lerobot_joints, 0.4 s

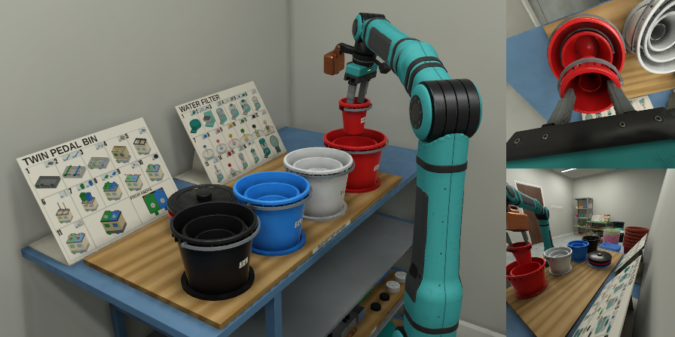R joints 49 -3 88 7 88 -44, 469 -426 287, 18 -1 -98, 8 100 0, 55. Camera -248 1043 722, 56 -74 -37, -80 -59 -4
{"j1.pos": 48.9, "j2.pos": -2.7, "j3.pos": 87.7, "j4.pos": 7.2, "j5.pos": 87.8, "j6.pos": -44.4, "grip.pos": 50}

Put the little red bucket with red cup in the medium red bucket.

{"j1.pos": 49.3, "j2.pos": -2.7, "j3.pos": 88.1, "j4.pos": 7.0, "j5.pos": 87.4, "j6.pos": -44.9, "grip.pos": 54}
